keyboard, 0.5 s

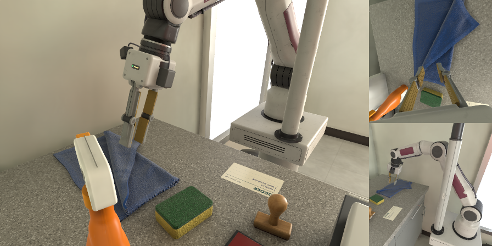R -109 252 469, -27 95 -18, 44 28 85, 38. Camera 1269, 0 42 91, 100 -1 0

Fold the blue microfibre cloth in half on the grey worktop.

> a7 f30 w110 i8 e2 l2
